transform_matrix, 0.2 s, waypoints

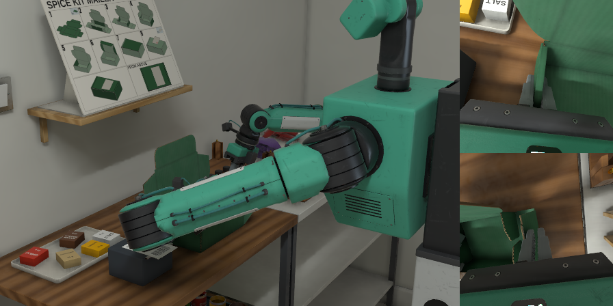R 596 -188 912, 25 24 -94, 0 -97 -25, 6. L 594 98 845, 66 0 -75, 0 -100 0, 9. Base. Camera -467 1474 1652, 51 -80 -31, -84 -54 1
right matrix: 0.969 -0.002 0.249 0.596 -0.063 -0.969 0.238 -0.188 0.241 -0.246 -0.939 0.912; gripper: 0.006
left matrix: 0.748 0.000 0.664 0.594 -0.001 -1.000 0.001 0.098 0.664 -0.001 -0.748 0.845; gripper: 0.009
base: 0.000 0.000 0.000

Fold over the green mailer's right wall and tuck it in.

right matrix: 0.968 -0.001 0.252 0.597 -0.033 -0.992 0.125 -0.167 0.249 -0.129 -0.960 0.921; gripper: 0.008
left matrix: 0.726 0.000 0.688 0.595 0.007 -1.000 -0.008 0.098 0.688 0.011 -0.726 0.841; gripper: 0.007
base: 0.000 0.000 -0.001
